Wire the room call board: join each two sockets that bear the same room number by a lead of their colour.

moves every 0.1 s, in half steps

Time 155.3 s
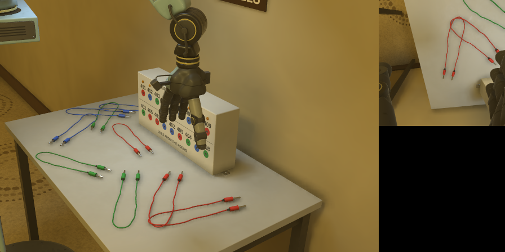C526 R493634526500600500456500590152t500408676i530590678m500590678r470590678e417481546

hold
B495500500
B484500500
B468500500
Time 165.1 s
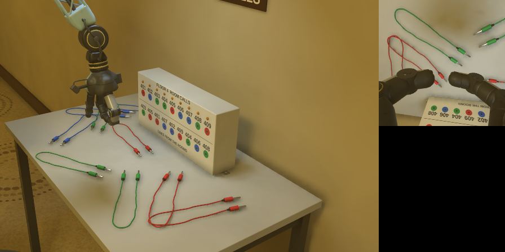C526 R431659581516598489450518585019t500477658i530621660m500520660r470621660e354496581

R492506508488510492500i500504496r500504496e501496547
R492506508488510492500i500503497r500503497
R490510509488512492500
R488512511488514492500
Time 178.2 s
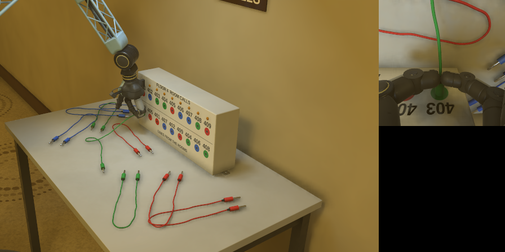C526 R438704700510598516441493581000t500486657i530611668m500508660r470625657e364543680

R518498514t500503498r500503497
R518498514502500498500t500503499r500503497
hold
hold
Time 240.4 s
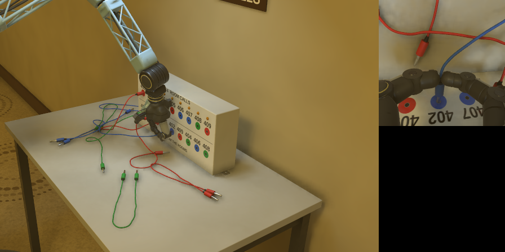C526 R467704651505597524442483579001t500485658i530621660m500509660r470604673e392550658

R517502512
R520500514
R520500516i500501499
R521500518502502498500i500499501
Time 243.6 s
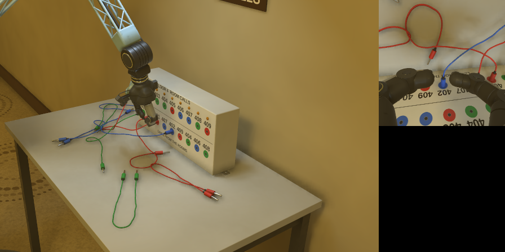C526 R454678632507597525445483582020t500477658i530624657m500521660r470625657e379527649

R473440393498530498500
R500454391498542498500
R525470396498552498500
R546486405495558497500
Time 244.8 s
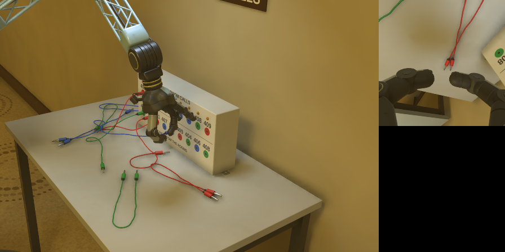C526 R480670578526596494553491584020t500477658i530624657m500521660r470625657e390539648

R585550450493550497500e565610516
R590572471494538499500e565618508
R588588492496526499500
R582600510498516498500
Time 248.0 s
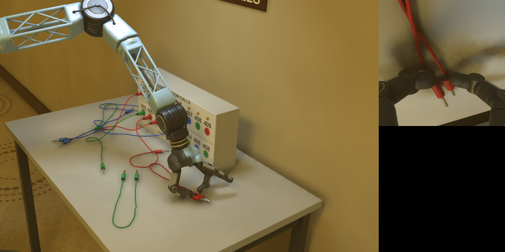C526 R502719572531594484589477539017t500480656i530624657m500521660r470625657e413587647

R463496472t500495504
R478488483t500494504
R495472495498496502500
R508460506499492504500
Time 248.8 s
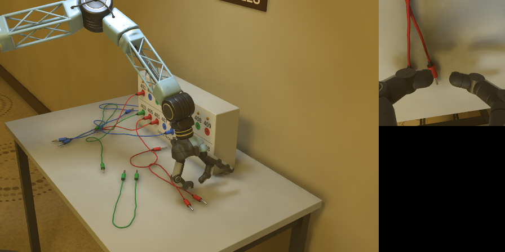C526 R506709574524596487583486555021t500476658i530624657m500521660r470625657e412583647

R544478533497472515500
R535482527496476511500
R524488517498484509500
R515492511499490504500
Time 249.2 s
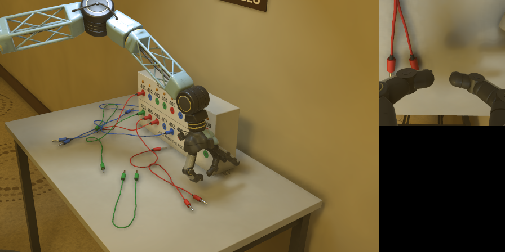C526 R512706579519598488575494566021t500477658i530624657m500521660r470625657e414586646

hold
R502498502
hold
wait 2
R493502495500502500500
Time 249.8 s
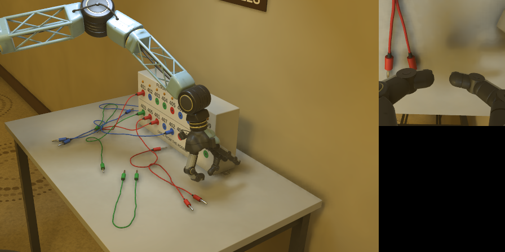C526 R512706580519598488574494567021t500477658i530624657m500521660r470625657e414587645

R485506487500504500500
R472510476498508498500
R459514464497510497500
R444520451495514497500
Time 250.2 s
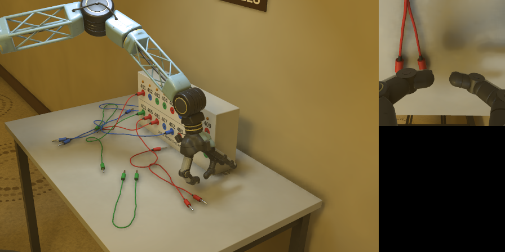C526 R508708575519597486577494564021t500477658i530624657m500521660r470625657e413586646

R436526445495518497500
R440534446495518497500
R451538456495514497500
R469542472496508499500
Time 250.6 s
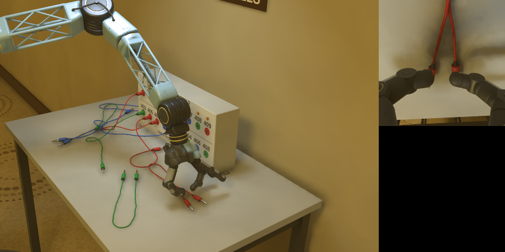C526 R497713566520596482583493556021t500477658i530624657m500521660r470625657e413586646

R485544487e506518492
R495536497e506518492
R500522500
R500510500m500500501
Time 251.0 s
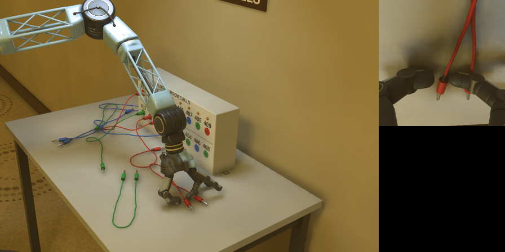C526 R494720563520596480584494554019t500477657i530624657m500521659r470625657e414589645

hold
hold
R502508502
Rt500498502
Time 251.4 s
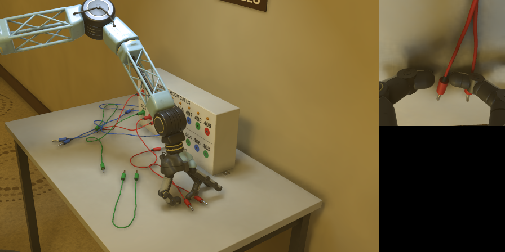C526 R494720563520596480584494554019t500478657i530624657m500520660r470625657e414589645

R505508503t500502501m500497500
R507508505t500503501m500495500
R509508504t500504501
Rt500503501m500496500
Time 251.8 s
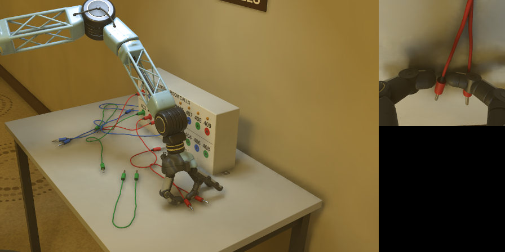C526 R495720564519596480584494554012t500481656i530624657m500516660r470625657e414589645

Rt500502501m500495500
Rt500502501
Rt500502501m500496500
Rt500503501m500496500
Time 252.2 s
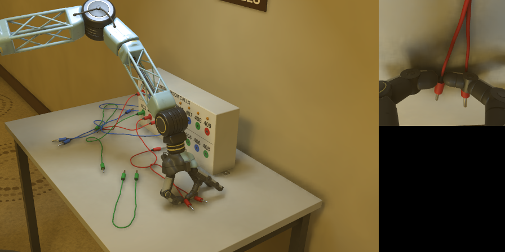C526 R495720564519596480584494554006t500482657i530624657m500512660r470625657e414590645

Rt500500501m500498499
Rt500503499i500497503m500493496r500496504
R500504502t500505497i500494505m500489493r500493506
R500496502t500506497i500493506m500488493r500493506
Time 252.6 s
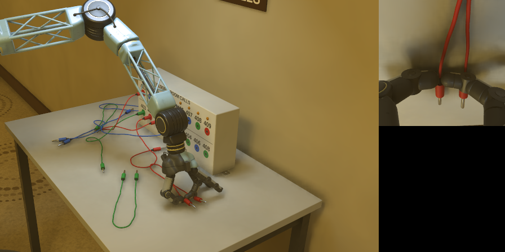C526 R495720564519596480584494554001t500484656i530622659m500508658r470620661e414590645

R500484502t500507497i500492506m500489494r500492506
R500472500t500508497i500492506m500489495r500492506
R502458500t500506498i500492506m500491496r500492506
R502450500t500504499i500492505m500495498r500492505
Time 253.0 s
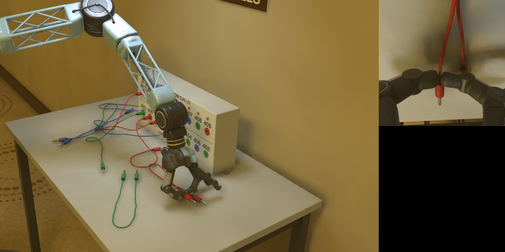C526 R495716564520596480584494554000t500484657i530614665m500508658r470612667e413587646

R500454500i500492505m500495499r500492505
R498466500i500492505m500495498r500493505
R500482500i500492505r500492504
R500492500i500492504r500495502
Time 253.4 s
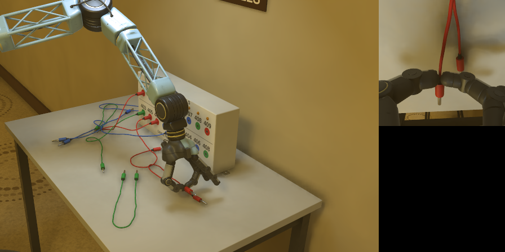C526 R495708564520596480584494554001t500484657i530604671m500508659r470604673e412582647

Ri500492504r500500499
Ri500493504r500497501
Rr500494503
Ri500508496r500509495
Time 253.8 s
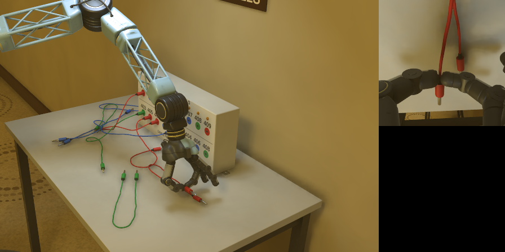C526 R495708564519596480584494554001t500484658i530596676m500508659r470599674e412582647

Rr500509495
Ri500509495
Ri500509495r500509494
Ri500509495r500509494
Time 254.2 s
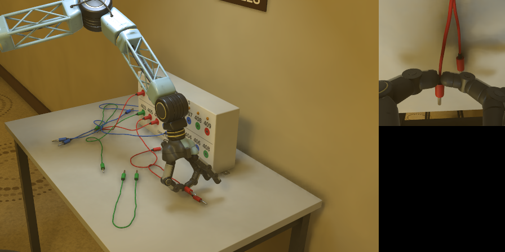C526 R495708564519596480584494554001t500484658i530608670m500508659r470611668e412582647

Ri500509494r500508494
Ri500508494r500508494
Ri500508494r500508494
hold
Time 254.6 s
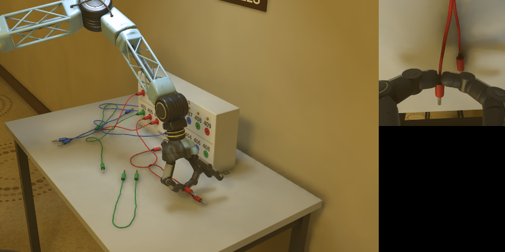C526 R495708564519596480584494554001t500484658i530619662m500508659r470622660e412582647

hold
R499494504500498500500
R496484509500494500500
R491470516500486500500
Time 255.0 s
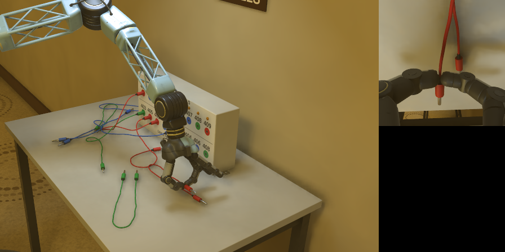C526 R494707565520596481583494556001t500484658i530621661m500508659r470623659e411581648

R487458524500476500500
R478450538502466502500
R468448550502458502500
R458452565502450502500
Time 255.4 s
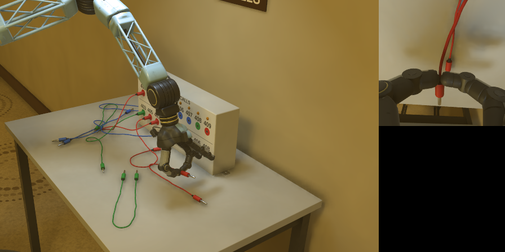C526 R491698572523596486569494572001t500484658i530621661m500508659r470623659e406568649

R450462577503444503500
R446478584503440505500e460416495
R442490585503438505500e463426492
R438496588503438503500e464436496
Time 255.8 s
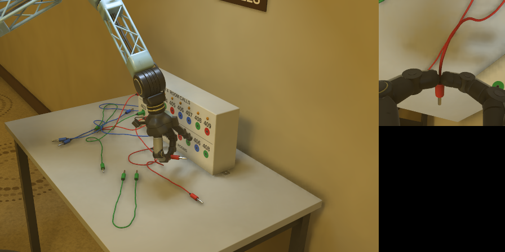C526 R479693590525597499530494595001t500484658i530621661m500508659r470623659e398551648

R439500590501438504500e465446500
R439500592501440506500e467454501
R441502590501440506500e470464505
R446508588501440506500
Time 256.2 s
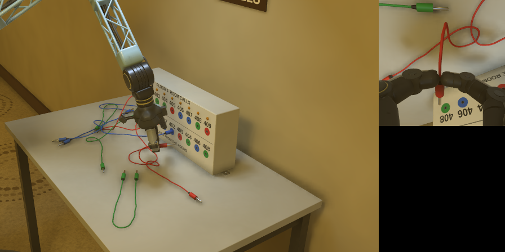C526 R467693609521597509488494599001t500484658i530621661m500508659r470623659e391541649

R453518589501440504500
R469530581501444504500
R482538572501450504500
R495542559501460504500
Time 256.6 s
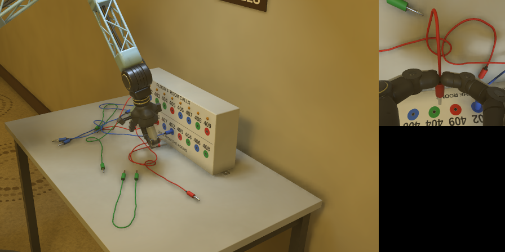C526 R461699624514598515453494588001t500484658i530621661m500508659r470623659e389540652

R502540545500470502500
R506530527500482502500
R506518517500490500500
R504510507500496500500
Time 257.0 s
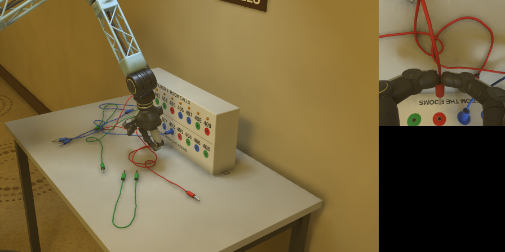C526 R461704630512598516443493582001t500484658i530621661m500508659r470623659e392546654

hold
hold
hold
hold
R508500506
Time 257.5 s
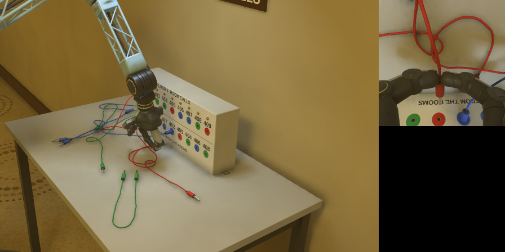C526 R462705630512598516442493581001t500484658i530621661m500508659r470623659e392546654

R519498512
R534498525
R544500531
R544500533
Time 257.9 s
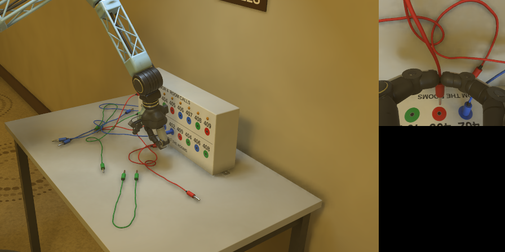C526 R466704633512598516442493581001t500484658i530621661m500508659r470623659e393549656

R539500528
R529498520
R522500514
R517500512
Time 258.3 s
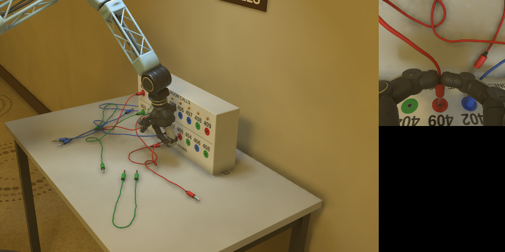C526 R474705639511598516442493581001t500484658i530621661m500508659r470623659e393553659

R515498513
R516498515
R515498513
R518500514i500503497r500503497
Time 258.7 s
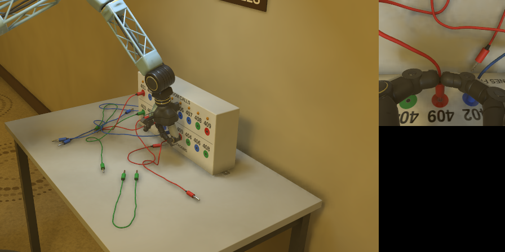C526 R477704641511598516442493581001t500484658i530621661m500508659r470623659e394555660

R520498516
R521498518
R525496521i500504496r500503497
R525498521
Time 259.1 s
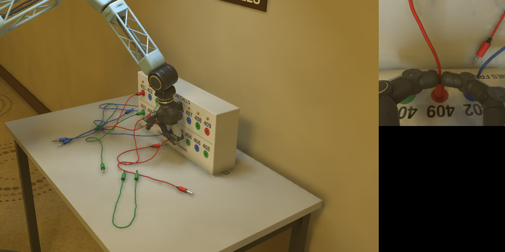C526 R479704643511598516442493581001t500484658i530623658m500508659r470623658e394557661

R522496517
R520496516m500497499
R518496514
R508496506
